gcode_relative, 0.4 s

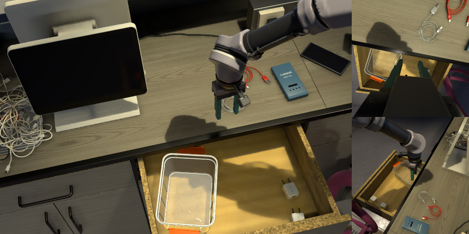R 536 483 272, 0 0 -100, 12 -99 0, 42. Camera -188 714 1365, 56 -6 -83, -20 -98 -6

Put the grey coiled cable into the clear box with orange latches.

G91 G1 X68.5 Y-20.3 Z-45.5 A-0.1 B0.2 C0.8 S42.0
